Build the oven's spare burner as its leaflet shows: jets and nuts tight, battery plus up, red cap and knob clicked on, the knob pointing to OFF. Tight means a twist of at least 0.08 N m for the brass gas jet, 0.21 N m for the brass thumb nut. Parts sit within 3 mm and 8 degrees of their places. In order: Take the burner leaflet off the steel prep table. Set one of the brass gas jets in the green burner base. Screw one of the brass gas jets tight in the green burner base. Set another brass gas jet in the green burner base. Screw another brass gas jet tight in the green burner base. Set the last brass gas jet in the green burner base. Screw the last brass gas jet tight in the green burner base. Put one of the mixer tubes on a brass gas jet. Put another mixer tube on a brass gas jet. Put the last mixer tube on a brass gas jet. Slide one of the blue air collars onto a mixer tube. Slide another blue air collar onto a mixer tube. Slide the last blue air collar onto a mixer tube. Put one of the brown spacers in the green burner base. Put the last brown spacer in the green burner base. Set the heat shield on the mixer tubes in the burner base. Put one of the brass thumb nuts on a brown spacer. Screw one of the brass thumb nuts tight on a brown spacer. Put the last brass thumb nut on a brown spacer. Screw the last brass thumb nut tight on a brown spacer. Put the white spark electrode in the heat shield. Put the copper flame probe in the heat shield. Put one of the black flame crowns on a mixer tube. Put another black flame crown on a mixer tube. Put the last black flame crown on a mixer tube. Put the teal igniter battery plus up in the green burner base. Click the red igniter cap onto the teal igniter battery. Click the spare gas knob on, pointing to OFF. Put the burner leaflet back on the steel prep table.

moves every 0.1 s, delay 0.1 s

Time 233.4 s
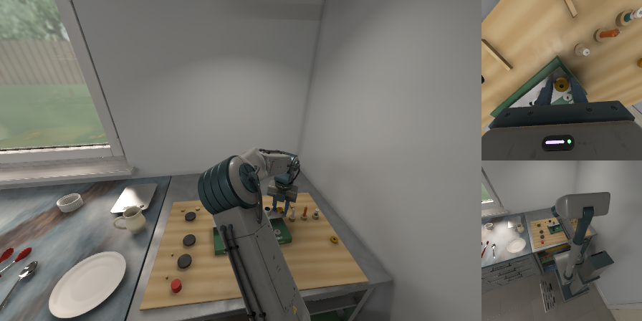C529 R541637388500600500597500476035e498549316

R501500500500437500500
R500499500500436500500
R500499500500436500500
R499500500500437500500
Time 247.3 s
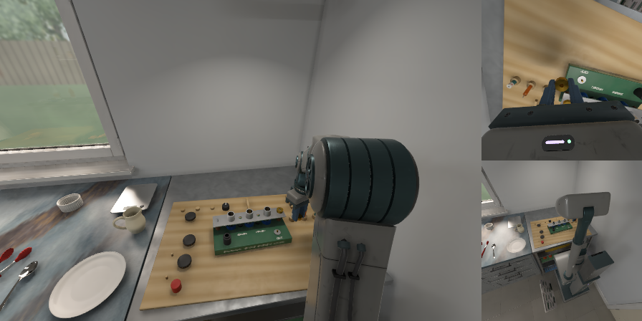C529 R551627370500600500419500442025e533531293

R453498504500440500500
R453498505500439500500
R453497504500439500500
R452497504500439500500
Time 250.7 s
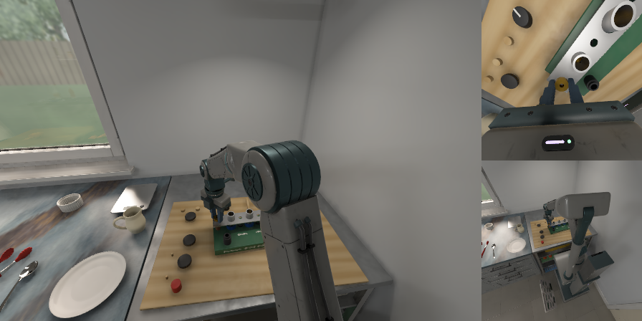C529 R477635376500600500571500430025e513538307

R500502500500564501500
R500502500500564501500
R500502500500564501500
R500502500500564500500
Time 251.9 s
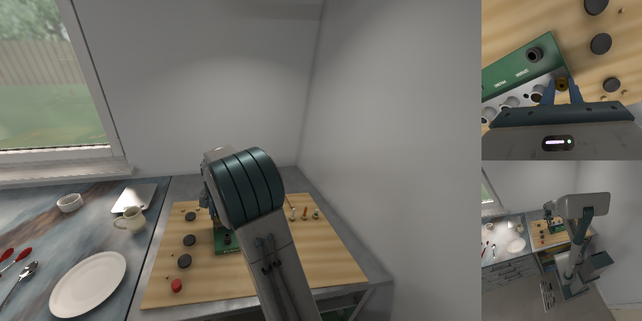C529 R477636376500600500408500539025e499540300

R501502500500564500500
R501502500501564500500
R501502500501564500500
R501502501500564500500
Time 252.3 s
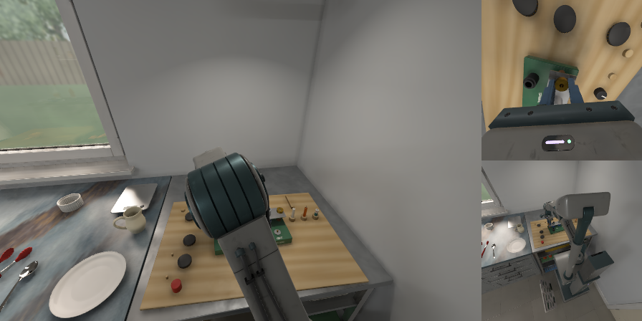C529 R477636376500600500461500592025e494541298

R501502501501565500500
R501502501501565500500e478509493
R502502500501564500500
R502502500501564500500
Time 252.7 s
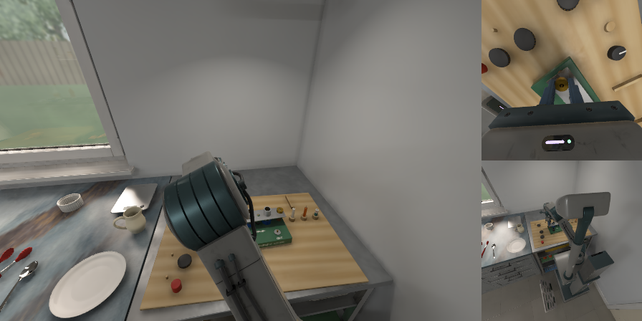C529 R477636376500600499547501588025e487544296

R502502500500564500500
R502503500500560500500e468521493
R502502500500540500500
R502502500500517499500
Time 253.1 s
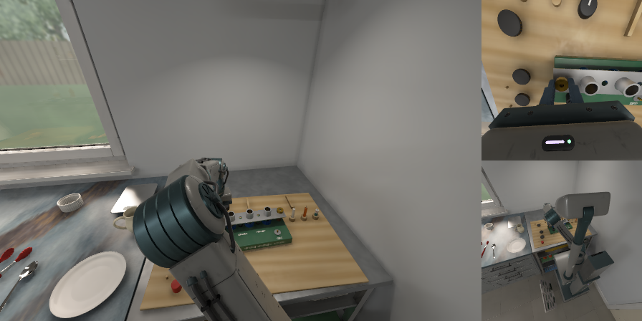C529 R477636376499600500598501521025e477549293

hold
hold
R500500500500500500500
hold
hold
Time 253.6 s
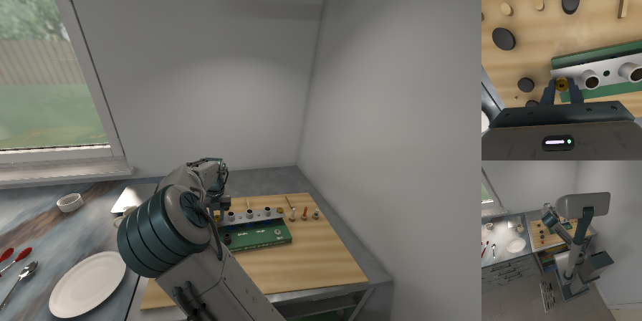C529 R477636376500600500600500507025e474551292

hold
R501500500500500500510
hold
hold
hold
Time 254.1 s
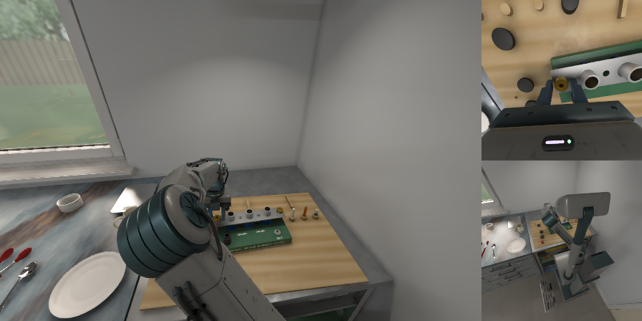C529 R477636376500600500600500507035e474551292

R500500500500499500500
R500500500500481499500
R501501501500457499500
R502500501500441500500
R501500500500437500500
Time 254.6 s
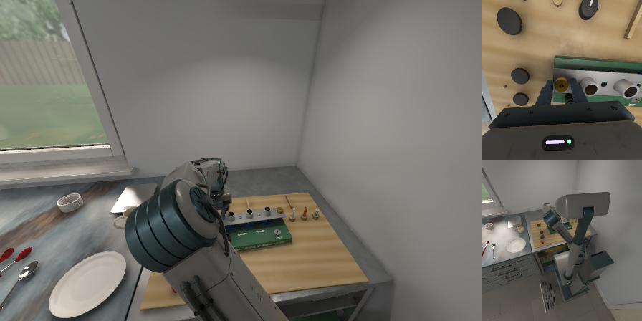C529 R477636377500600500585500553035e479547294

R500500500500436500500
R499500500500436500500
R500499500500437500500
R500499500500437500500e516493505
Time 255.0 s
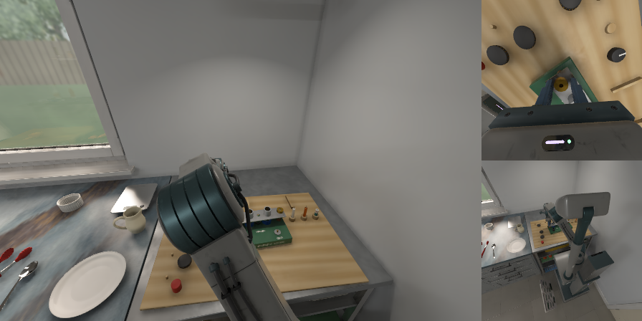C529 R477636376500600500523500597035e486544296

R500500499500437500500
R499500500500437500500
R500500500500437500500
R500500500500436499500
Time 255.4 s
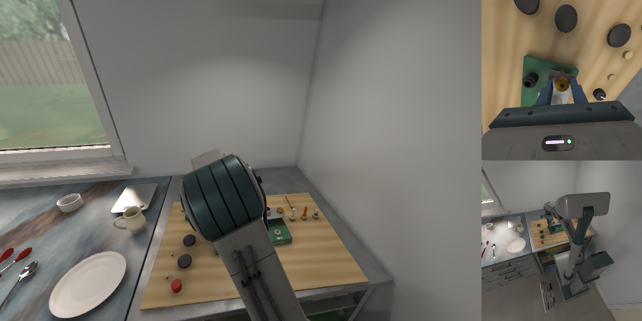C529 R477636376500600500431500573035e495540298

R500500500500436499500
R500499500500437500500
R500499500499437500500
R500500500500437500500e509499505
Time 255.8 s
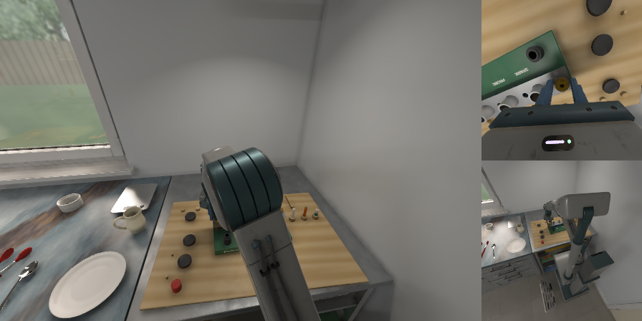C529 R477636376500600500400500493035e501539301

R500500500500437499500
R500500499500437499500
R500500500500436500500
R500500500500436500500
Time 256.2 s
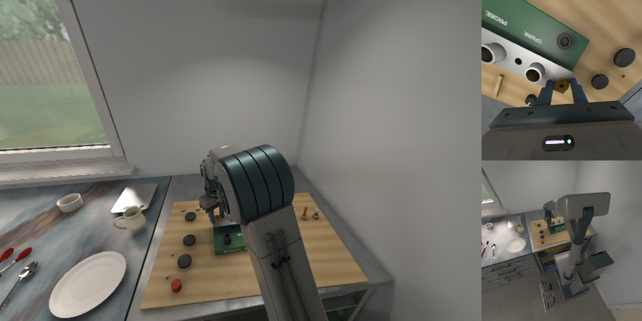C529 R477636376500600500443500418035e505538303

R500500500500437500500
R500500500500437500500
R500500500500437500500
R500500500500437500500
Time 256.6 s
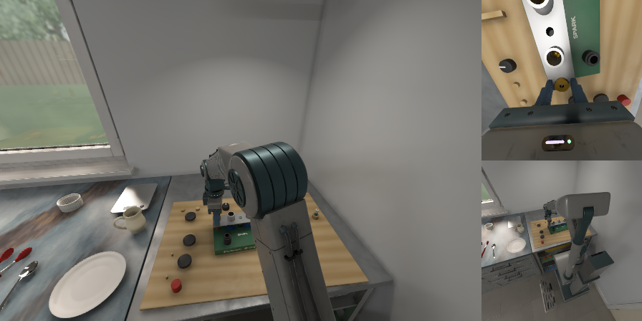C529 R477636376500600500516500401035e509538304

R500499499500437500500e508500503
R501500500500436500500
R500500500501436500500
R501500500501437500500
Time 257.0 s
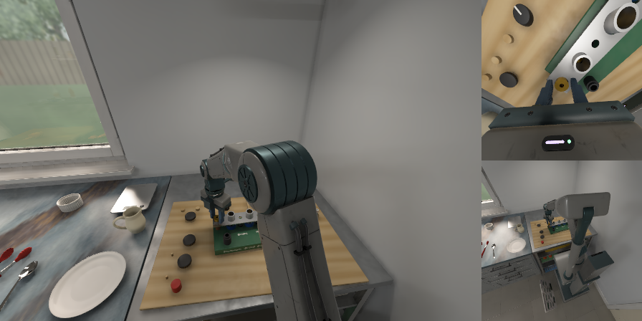C529 R477636376500600500592500460035e514538307

R500500500500437500500
R499500500500438500500
R500500500500456500500
R500500500500480500500
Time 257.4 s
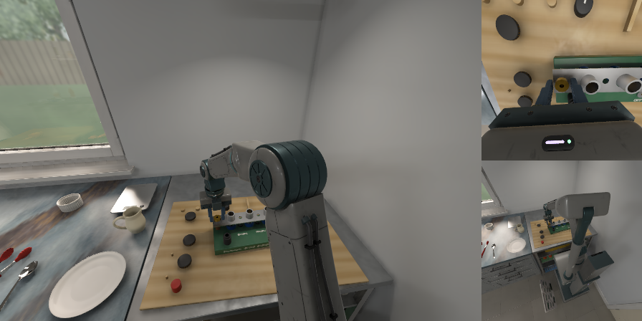C529 R477636376500600500593500538035e518538309

hold
R500500500
hold
R501499500500501500483
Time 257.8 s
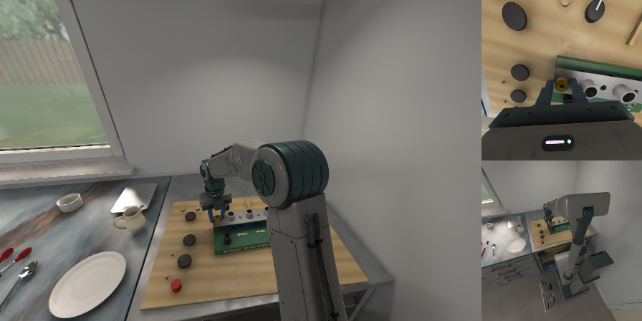C529 R477636376500600500591500541035e518538309

R500500500
R500500500501509500500
R500500500500532500500
R501500500500552500500
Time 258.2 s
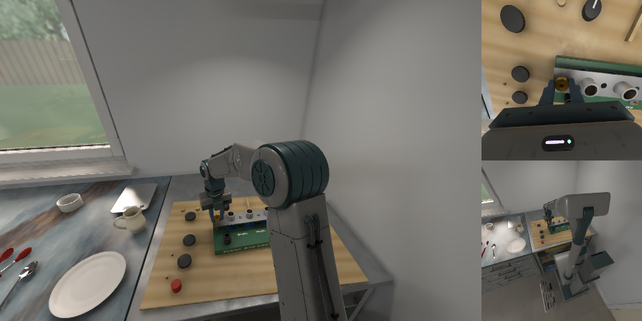C529 R477636376500600500597500524027e517538308

R501500500500562500500e487498493
R501500500500563500500
R501500500500563500500
R501500500500563500500
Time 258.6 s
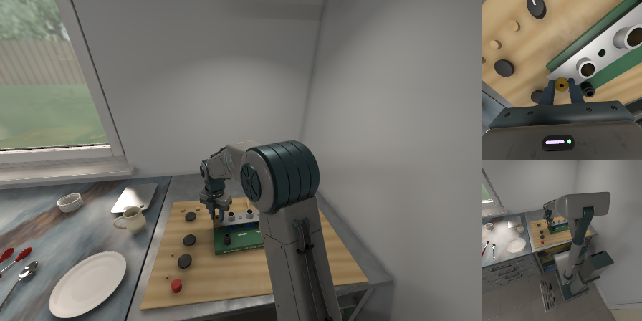C529 R477636376500600500581500442027e513538306

R501500500500564501500
R501500500500564501500
R501500499500563500500
R501500499500563500500
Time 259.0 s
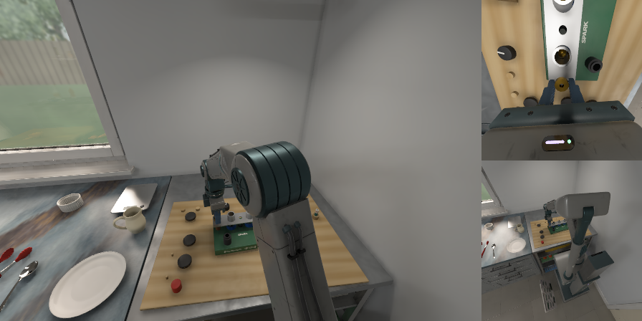C529 R477636376500600500506500400027e509538304

R501501499500563500500
R501501499500564500500e486502494
R501501499500564500500
R502501499500563500500
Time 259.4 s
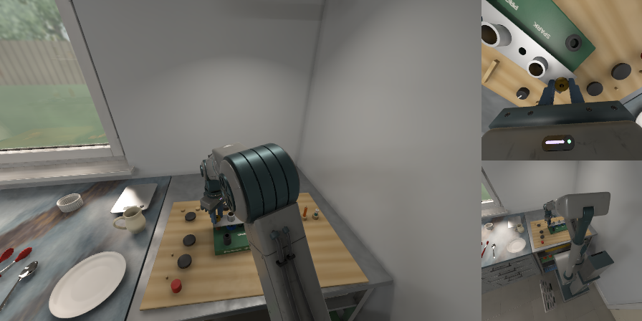C529 R477636376500600500426500432027e504538302

R502501499500563501500
R502501499500563501500
R502501499499563500500
R501501499499564500500e484504495
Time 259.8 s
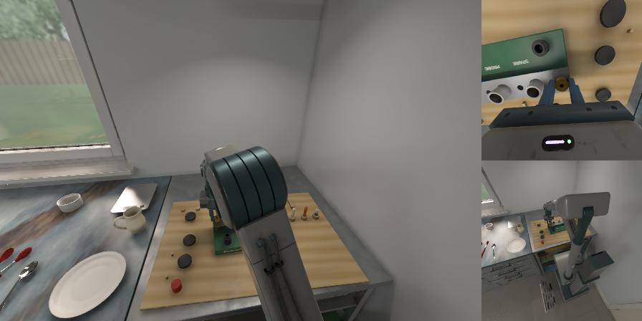C529 R477636376500600501400500502027e501539300

R501501499499564501500
R501501499500563501500
R502501499500563500500
R502501499500563500500
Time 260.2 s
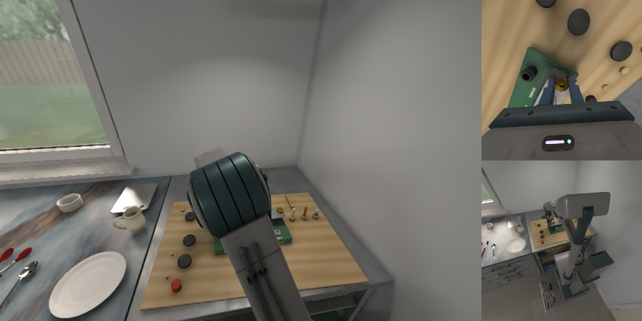C529 R477636376500600500438500579027e495540298

R502501499500564500500e481507493
R502501500500564500500
R502501500500563500500
R502501500500563500500
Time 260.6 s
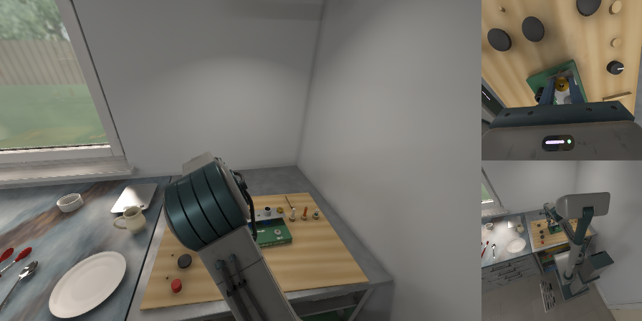C529 R477636376500600500533500595027e487544296

R502501500500563500500
R502501500500564500500e476513493
R502501500500564500500
R502501500500554500500e473518494
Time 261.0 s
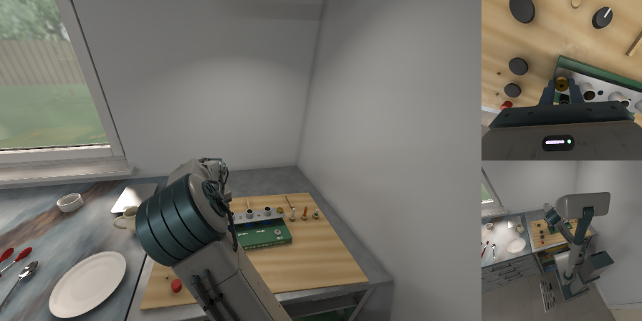C529 R477636376500600500594500535027e478548293

R502501500500531500500
R502501500500511499500
hold
hold
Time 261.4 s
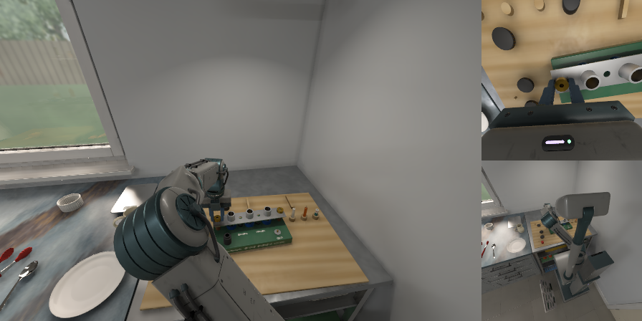C529 R477636376500600500600500507027e473551292

R500500500500500500500
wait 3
R501500500500499500510
R501500500500500500508
R500500500500500500500
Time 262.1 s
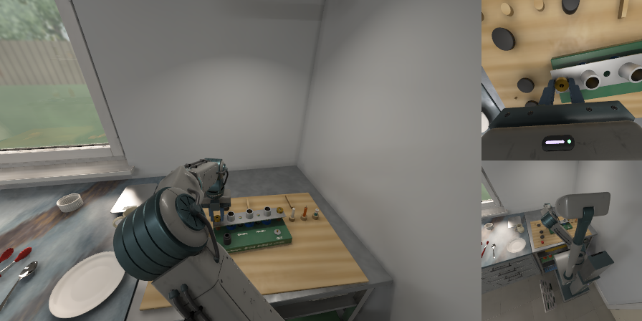C529 R477636376500600500600500507037e473551292

R500500500500484499500
R501501500500460499500
R502500500500443500500
R502500500500438500500
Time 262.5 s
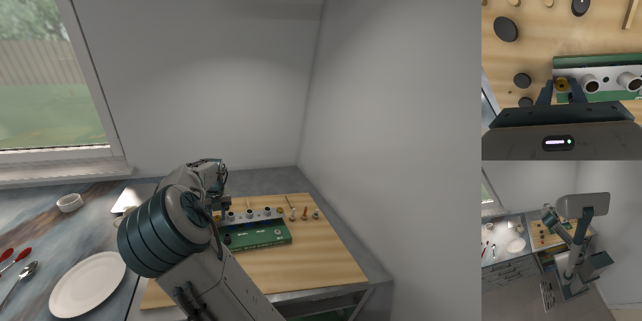C529 R477636376500600500591500540035e478548293

R500500500500437500500
R500500500500437499500
R500499500500437500500
R500499500500437500500e517492505
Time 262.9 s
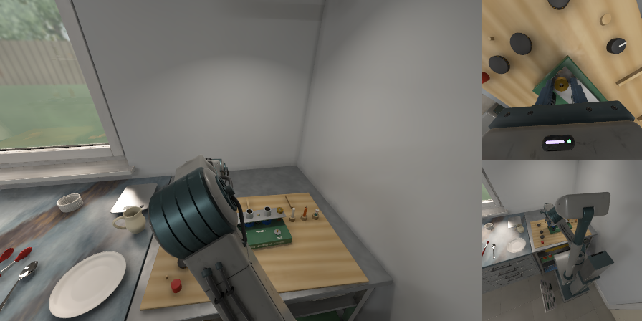C529 R477636376500600500538500593035e485544295

R500500500500437500500
R500500500500436499500
R500500500500436499500
R500499500500437500500
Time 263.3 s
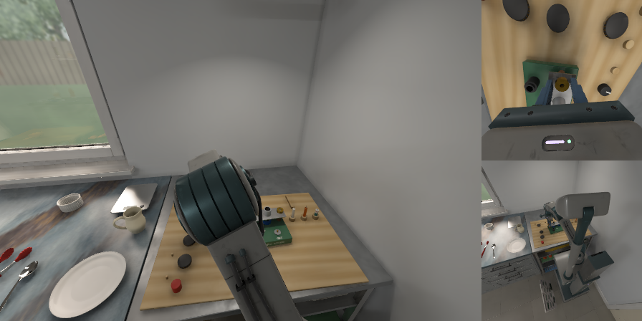C529 R477636376500600501442500582035e494541298

R500500500499437500500
R500500500500437499500
R500500500500437499500
R499499499500437500500e510498504
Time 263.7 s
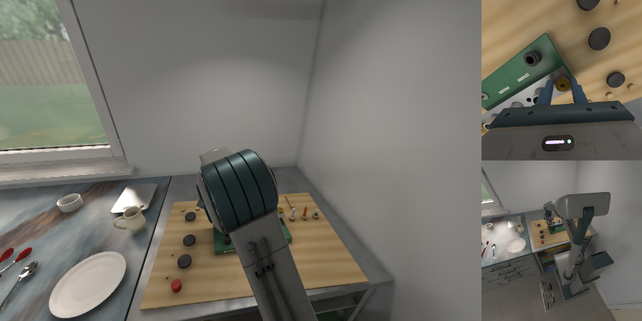C529 R477636376500600501400500508035e500539300

R500499500500437500500
R500500500500437500500
R500500500500437499500
R500500500500437499500
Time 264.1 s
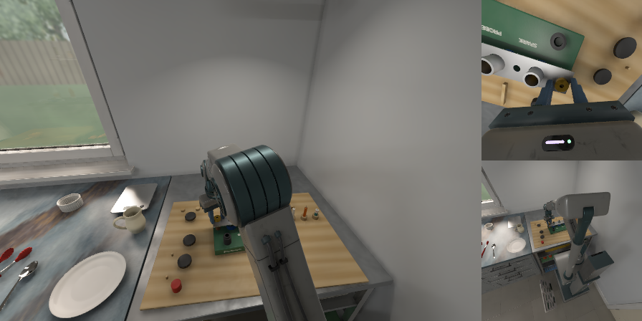C529 R477636376500600500431500428035e505538302

R500500500500437500500
R500500500500437500500
R501500500500437500500
R500500500500436499500e508500503
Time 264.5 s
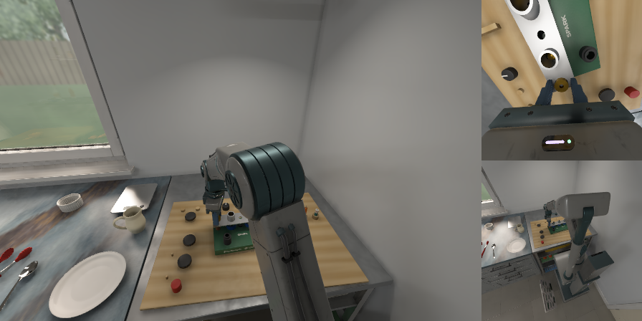C529 R477636376500600500512500401035e509538305

R500500500500437500500
R499500500500437500500
R501500500500437500500
R500500500501437500500
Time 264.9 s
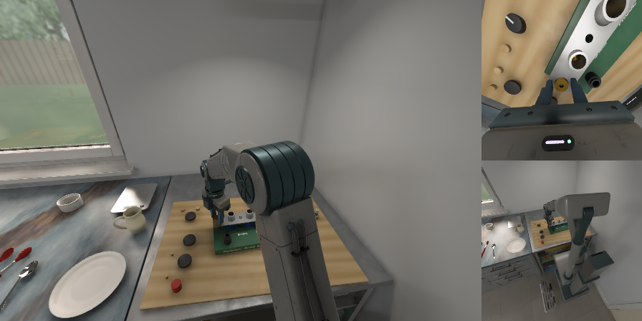C529 R477636376500600500584500446035e513538307

R500500500501437500500
R500499500500437500500
R501499500500452500500
R500500500500476500500
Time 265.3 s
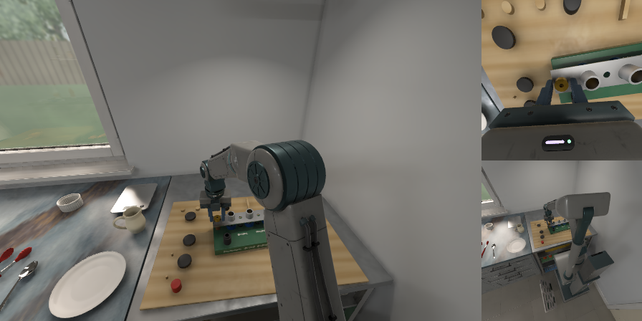C529 R477636376500600500598500520035e517538308

R500500499500493500500
hold
hold
R500500500500501500483
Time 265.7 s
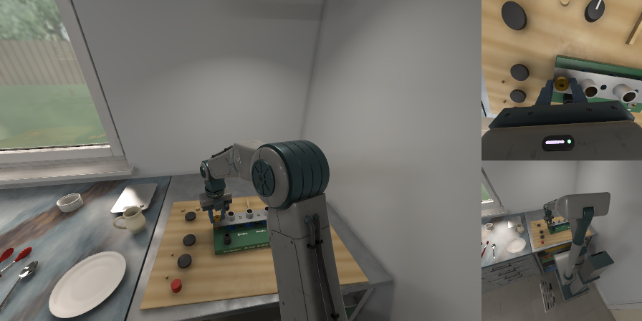C529 R477636376500600500591500541035e518538309

R500500500500505500500
R500500500500525500500
R500500501500547500500
R500501501500561500500e487499494
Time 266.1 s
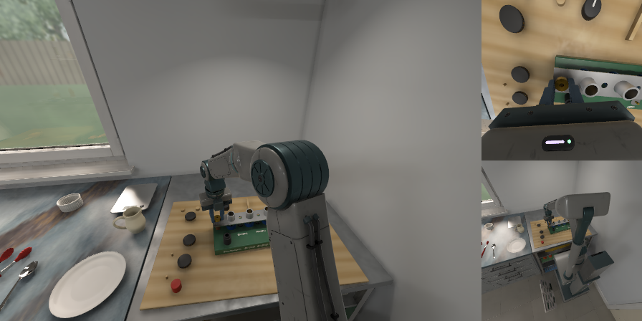C529 R477636376500600500598500520025e516538308

R501501501500564500490
R501501501500564500500
R501501500500563500500
R501501500500563501500
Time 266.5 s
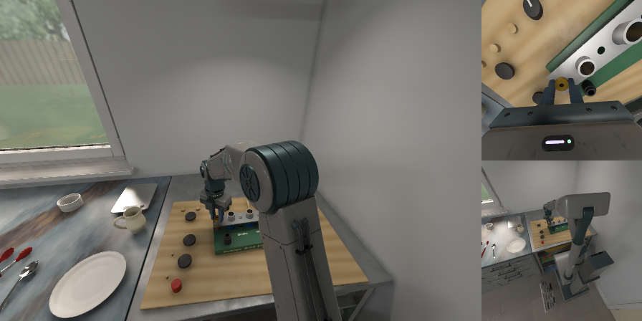C529 R477636376500600500578500437025e512538306

R501501500500564501500
R501501500500564501500
R502501500500564500500
R502501500500563500500e486501494
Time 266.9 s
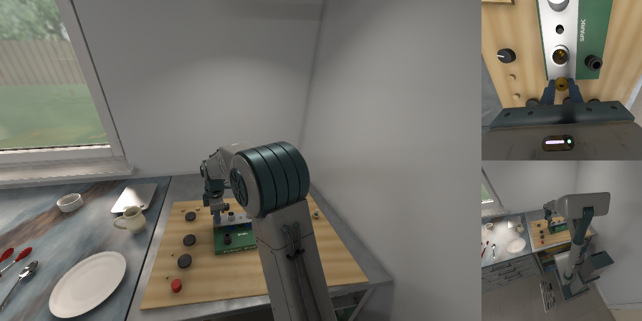C529 R477636376500600500500500400025e508538304

R502501500500564500500
R502501499500564500500
R502501499500564501500
R502501499500563501500
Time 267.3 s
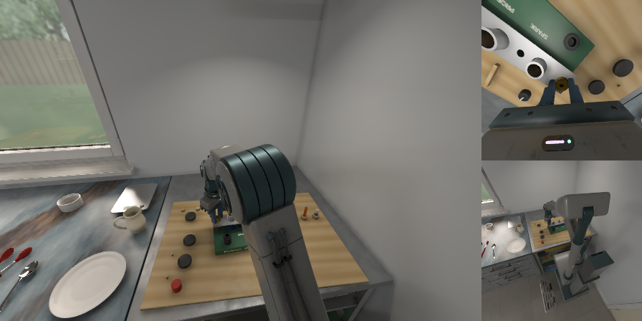C529 R477636376500600501423501437025e503539301

R502501499499563501500
R502501499499564501500
R501501499499564501500e485504494
R501501499500564501500
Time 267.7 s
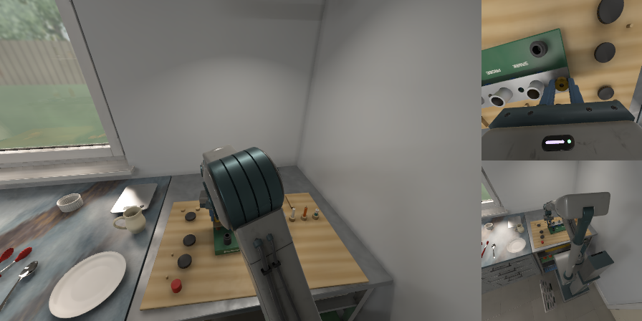C529 R477636376500600500402500520025e498540300

R501501499500563501500
R501501499500563501500
R501501499500564501500
R501501499500564501500
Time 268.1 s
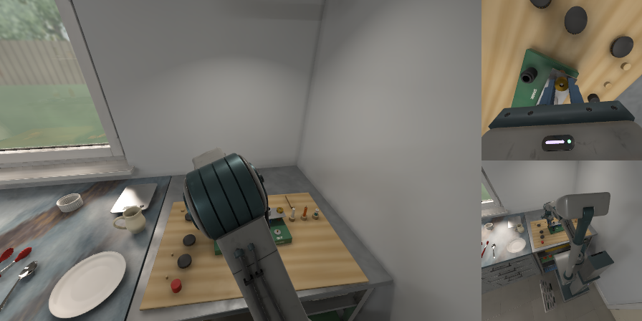C529 R477636376500600500453500588025e492541297

R501501500500563500500e479508493
R501501500500563500500
R501501500500564500500
R501501500500564500500
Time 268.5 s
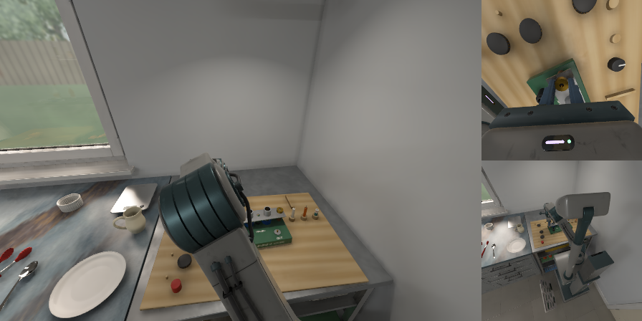C529 R477636376500600500539500592025e484545295

R501501500500564500500
R501501501500564500500
R502501501500559500500e472519494
R502501501500539500500
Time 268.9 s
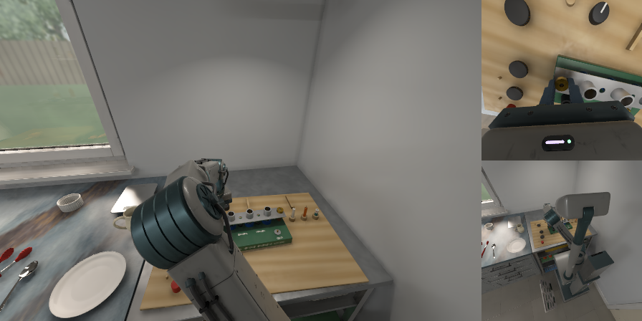C529 R477636376500600500592500538025e478548293

hold
hold
hold
R501500500500500500500
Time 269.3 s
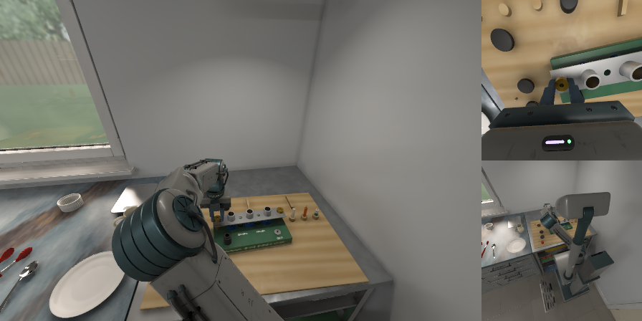C529 R477636376500600500600500505025e472552292

hold
hold
hold
R500500500500500500500
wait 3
R501500500500500500510
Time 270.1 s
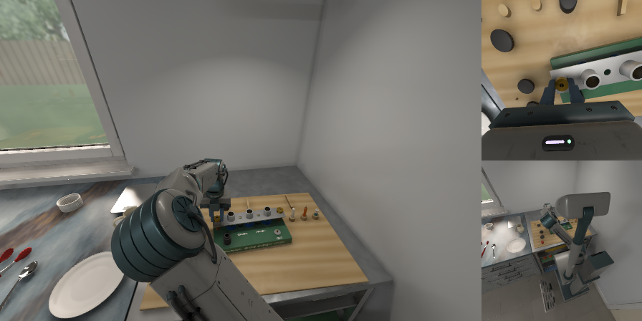C529 R477636376500600500600500504025e472552292

hold
hold
hold
R500500500500493500500
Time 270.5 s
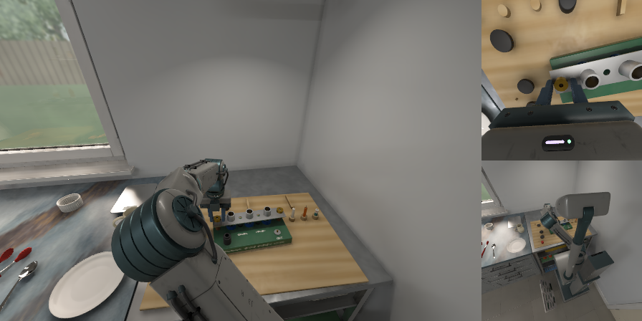C529 R477636376500600500600500504035e472552292

R501500501500472500500
R502501501500450500500
R501501501500439500500
R500500500500437500500
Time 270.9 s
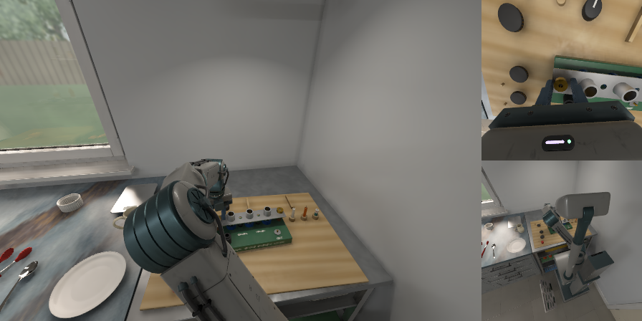C529 R477637376500600500582500557035e478548294

R500499500501436500500
R500499500501436500500
R500500500500437500500e517492505
R500500500500437499500
